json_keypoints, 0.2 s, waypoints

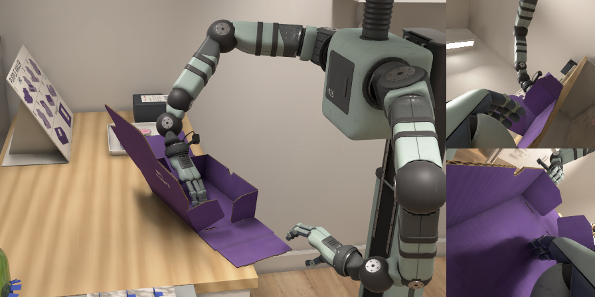R 473 -86 805, 1 0 -100, -36 93 0, 81, tips 12 -26 94, 18 104 95, 3 104 96, -11 105 93. L 266 221 820, 39 -65 -65, -34 56 -76, 55, tips 13 -5 105, 17 -73 105, 4 -73 105, -11 -74 102. Base. Camera 701 1271 1530, -21 -90 -39, -98 21 3
{"right": {"points": [471.9, -86.0, 924.8, 491.3, -132.8, 804.9, 455.2, -38.9, 804.6], "thumb": [12.5, -25.9, 93.7], "index": [17.5, 104.2, 94.5], "middle": [3.1, 103.9, 95.6], "ring": [-10.7, 105.4, 92.6]}, "left": {"points": [219.7, 299.5, 898.5, 253.4, 242.2, 791.9, 279.1, 200.6, 848.7], "thumb": [12.7, -5.3, 104.7], "index": [17.4, -72.6, 105.3], "middle": [3.7, -73.2, 105.2], "ring": [-10.6, -73.9, 102.1]}, "base": [0.0, 0.0, 0.000]}

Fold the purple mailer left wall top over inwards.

{"right": {"points": [472.1, -83.6, 912.4, 491.3, -137.4, 795.5, 456.7, -43.2, 789.7], "thumb": [12.4, -25.9, 93.6], "index": [17.1, 103.5, 95.0], "middle": [0.3, 87.9, 102.5], "ring": [-10.6, 105.3, 92.7]}, "left": {"points": [218.8, 313.3, 874.6, 257.5, 251.2, 772.4, 282.9, 213.8, 832.3], "thumb": [13.0, -4.7, 104.6], "index": [17.4, -72.8, 105.3], "middle": [3.7, -73.1, 105.1], "ring": [-10.5, -74.1, 102.1]}, "base": [0.1, 0.1, 0.000]}
